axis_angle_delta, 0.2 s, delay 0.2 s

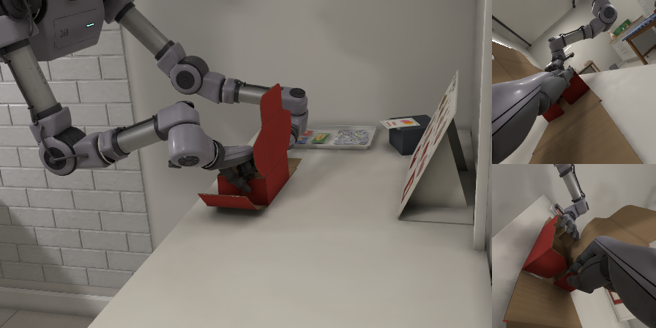R 517 -97 49, 32 26 -91, 25 90 34, 0, tips 14 40 124, 21 51 126, 5 45 63, -12 43 55, -28 40 51. L 504 105 -7, -5 -59 -81, 15 79 -59, 28, tips 53 -104 75, 30 -142 98, 5 -153 102, -20 -144 97, -44 -122 85. Base. Camera 931 -1390 588, -29 90 -34, 96 28 -8

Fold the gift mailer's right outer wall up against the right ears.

right position: -0.1 0.0 -0.1; rotation: -0.16 0.71 0.69 0.2; thumb: 0.3 1.0 -0.3; index: -0.1 -1.2 -0.5; middle: 0.0 0.0 0.0; ring: 0.0 0.0 0.0; little: 0.0 0.0 0.0
left position: -0.5 -0.1 -1.0; rotation: 0.89 0.40 0.21 1.4; gripper: 2.4; thumb: -0.2 -0.1 0.0; index: -0.1 0.6 0.6; middle: 0.0 -0.1 -0.1; ring: 0.0 0.0 0.0; little: 0.1 0.3 0.4
